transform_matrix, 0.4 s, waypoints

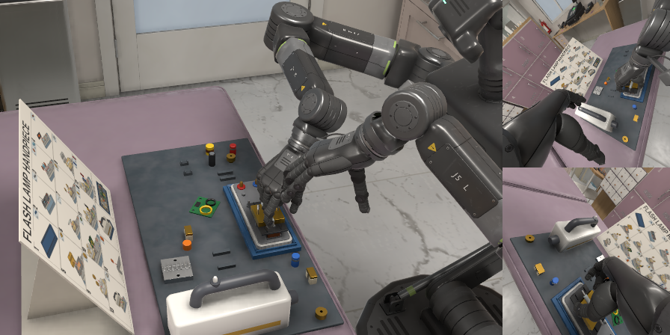R 515 -36 99, -1 -3 -100, 92 40 -2, 32, tips 15 15 125, 15 80 125, 6 44 72, -10 39 63, -22 40 58. L 521 148 291, 0 0 -100, -77 64 0, 96, tips 15 12 123, 21 -106 124, 4 -106 125, -13 -107 122, -28 -104 102. Camera 922 867 950, -28 -75 -60, -94 33 3
right matrix: -0.400 0.916 -0.006 0.515 0.916 0.400 -0.035 -0.036 -0.029 -0.019 -0.999 0.099; gripper: 0.032; thumb: 0.015 0.015 0.125; index: 0.015 0.080 0.125; middle: 0.006 0.044 0.072; ring: -0.010 0.039 0.063; little: -0.022 0.040 0.058
left matrix: -0.643 -0.766 -0.001 0.521 -0.766 0.643 -0.002 0.148 0.002 -0.001 -1.000 0.291; gripper: 0.096; thumb: 0.015 0.012 0.123; index: 0.021 -0.106 0.124; middle: 0.004 -0.106 0.125; ring: -0.013 -0.107 0.122; little: -0.028 -0.104 0.102

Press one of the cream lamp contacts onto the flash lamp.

right matrix: -0.914 0.405 -0.002 0.497 0.405 0.914 -0.015 0.031 -0.005 -0.015 -1.000 0.085; gripper: 0.033; thumb: 0.015 0.013 0.125; index: 0.015 0.079 0.125; middle: 0.006 0.044 0.074; ring: -0.010 0.040 0.065; little: -0.021 0.039 0.059
left matrix: -0.643 -0.766 -0.001 0.521 -0.766 0.643 -0.001 0.148 0.001 0.000 -1.000 0.291
